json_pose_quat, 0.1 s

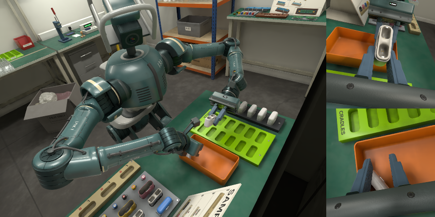R 380 -58 54, -1 64 -77, 100 2 0, 30. L 394 34 117, 0 -95 -31, -100 0 -1, 21. Base. Camera 667 -430 643, -59 50 -63, 73 67 -15
{"right": {"position": [0.380, -0.058, 0.054], "rotation": [0.242, -0.660, -0.671, -0.236], "gripper": 0.030}, "left": {"position": [0.394, 0.034, 0.117], "rotation": [0.413, 0.569, -0.574, 0.419], "gripper": 0.021}, "base": [0.000, 0.000, 0.000]}

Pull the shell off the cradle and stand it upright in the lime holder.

{"right": {"position": [0.381, -0.061, 0.115], "rotation": [0.285, -0.641, -0.654, -0.283]}, "left": {"position": [0.394, 0.034, 0.118], "gripper": 0.000}}
